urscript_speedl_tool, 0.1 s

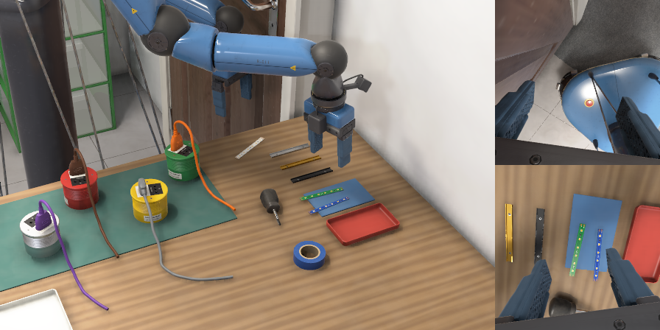R 189 1011 1366, 10 99 2, 70 -5 -71, 64. L -14 1153 1765, 7 100 -5, -61 0 -79, 94. Camera 1898, 1 61 79, 100 -2 0

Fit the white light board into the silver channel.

speedl(in_tool([-0.002, -0.240, 0.025, 0.04, 0.19, -0.12]), a=5) # right
rq_move(103) # right
speedl(in_tool([0.000, 0.000, 0.000, 0.00, 0.00, 0.00]), a=5) # left
rq_move(0) # left
